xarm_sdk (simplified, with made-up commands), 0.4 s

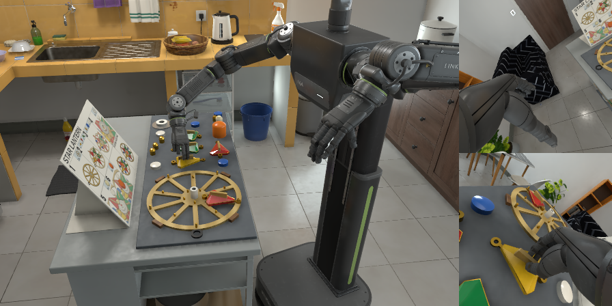R 486 -264 42, 2 6 -100, 17 98 7, 7, tips 13 28 104, 20 48 105, 6 48 106, -8 34 55, -18 32 50. L 358 431 426, 0 0 -100, -100 0 0, 81, tips 13 10 103, 18 -89 104, 3 -90 105, -11 -90 102, -24 -88 86. Base. Camera 810 972 830, -33 -79 -52, -92 38 0
right.set_servo_cartesian([486.0, -263.5, 42.4, 176.2, 0.4, 170.0])
right.set_gripper_position(72)
right.move_thumb(13.0, 28.4, 104.4)
right.move_index(20.1, 48.1, 105.5)
right.move_middle(5.8, 47.6, 105.8)
right.move_ring(-8.0, 34.2, 55.2)
right.move_little(-17.5, 32.3, 50.0)
left.set_servo_cartesian([357.8, 430.9, 426.3, 179.9, 0.0, -90.0])
left.set_gripper_position(850)
left.move_thumb(12.7, 10.4, 103.3)
left.move_index(17.7, -89.1, 104.2)
left.move_middle(3.3, -89.5, 105.2)
left.move_ring(-10.5, -90.1, 102.1)
left.move_little(-23.6, -87.9, 85.7)
base.move(0.0, 0.0, 0.0)

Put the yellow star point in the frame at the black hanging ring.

right.set_servo_cartesian([486.0, -263.4, 42.0, 176.3, 0.4, 170.0])
right.set_gripper_position(0)
right.move_thumb(13.9, 38.2, 102.0)
right.move_index(19.5, 43.1, 104.0)
right.move_middle(4.9, 41.0, 103.4)
right.move_ring(-8.0, 34.2, 53.2)
right.move_little(-17.5, 32.3, 48.0)
left.set_servo_cartesian([357.8, 431.0, 426.3, 179.9, 0.0, -90.0])
left.move_thumb(12.6, 10.3, 103.3)
base.move(-0.1, -0.1, 0.0)
